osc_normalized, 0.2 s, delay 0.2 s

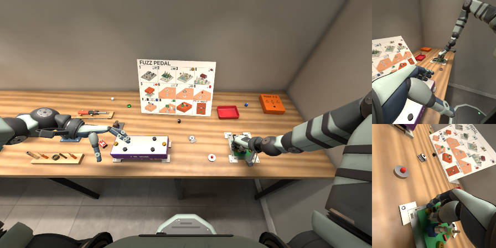R 455 -243 31, 0 0 -100, 87 50 0, 0, tips 4 32 105, 21 49 106, 6 37 62, -8 35 55. L 354 239 225, -56 -51 -66, -67 75 -1, 81, tips 13 10 103, 18 -89 104, 3 -89 105, -11 -90 102. Base. Head 0 52. Camera 129 0 645, 62 0 -78, 0 -100 0

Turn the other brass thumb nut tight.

[0.000, 0.000, 0.000, 0.000, 0.000, 0.000, 1.00, 0.020, -0.002, -0.007, -0.009, 0.000, 0.000, 0.000, 0.000, 0.000, 0.000, 0.000, 0.000, 0.000, 0.000, 0.000, 0.000, 0.000, 0.000, -1.00, 0.000, 0.000, 0.000, 0.000, 0.000, 0.000, 0.000, 0.000, 0.000, 0.000, 0.000, 0.000, 0.000, 0.000, 0.000, 0.000, 0.000]
